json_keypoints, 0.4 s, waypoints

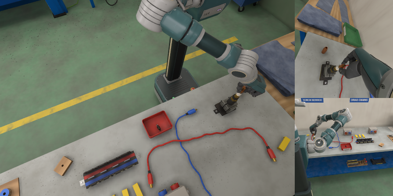R 528 -94 1008, 0 -1 -100, 42 91 0, 4, tips 16 33 125, 16 59 125, 7 45 63, -10 43 56, -22 42 51. Base. Camera 669 -594 1608, -43 16 -89, 42 91 -3
{"arm": {"points": [527.8, -93.2, 1127.9, 523.3, -104.8, 1008.0, 533.4, -83.1, 1007.9], "thumb": [15.8, 33.0, 124.7], "index": [15.9, 58.9, 124.9], "middle": [6.8, 44.9, 62.7], "ring": [-10.3, 42.9, 55.9], "little": [-22.2, 42.2, 50.7]}, "base": [0.0, 0.0, 0.000]}

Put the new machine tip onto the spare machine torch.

{"arm": {"points": [528.4, -92.7, 1127.0, 531.5, -109.3, 1007.1, 525.2, -78.1, 1006.9], "thumb": [15.9, 27.7, 124.7], "index": [15.7, 65.3, 125.0], "middle": [6.8, 43.9, 67.7], "ring": [-10.3, 40.9, 59.9], "little": [-22.2, 40.2, 53.7]}, "base": [0.0, -0.1, 0.000]}
